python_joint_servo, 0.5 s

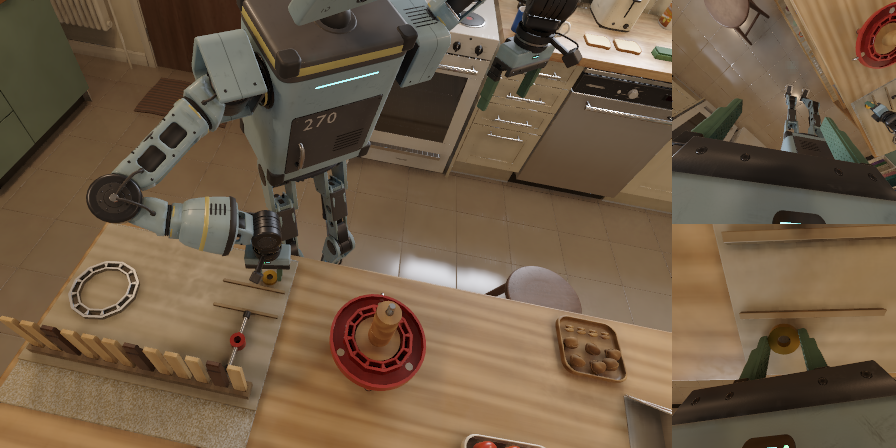R joints 64 66 -92 130 -126 73 98, 273 -282 22, 0 0 -100, -48 -88 0, 40. L joints -2 142 39 108 142 -87 42, 352 251 495, 0 0 -100, 0 -100 0, 110. Torso joints 499. Base. Camera 799 -477 986, -49 36 -79, 50 86 9
right.servo_j([1.124, 1.155, -1.604, 2.264, -2.203, 1.271, 1.712])
right.gripper.move(0.040)
left.servo_j([-0.034, 2.481, 0.683, 1.882, 2.479, -1.515, 0.727])
left.gripper.move(0.110)
torso.move(0.499)
base.move(0.000, 0.000, 0.000)

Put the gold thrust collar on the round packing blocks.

right.servo_j([1.245, 1.127, -1.518, 2.292, -2.034, 1.398, 1.606])
right.gripper.move(0.030)
left.servo_j([-0.036, 2.481, 0.683, 1.881, 2.478, -1.515, 0.726])
